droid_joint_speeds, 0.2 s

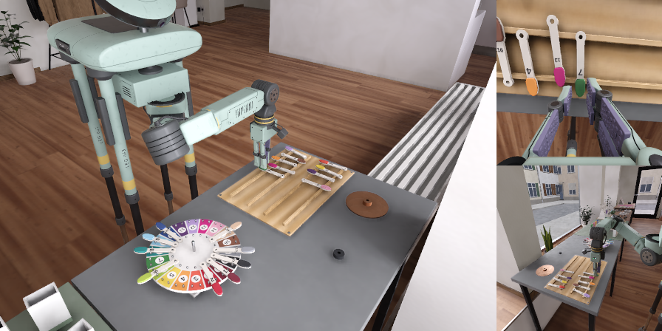R joints 37 108 -71 130 -65 92 86, 505 185 46, 0 0 -100, 20 -98 0, 23. Torso joints 551. Base. Camera 1204 -535 690, -61 57 -55, 68 73 -1

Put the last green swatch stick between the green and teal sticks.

[0.02, -0.03, -0.05, 0.04, -0.05, -0.03, 0.00, 0.81, 0.000, 0.000, 0.000, 0.00]
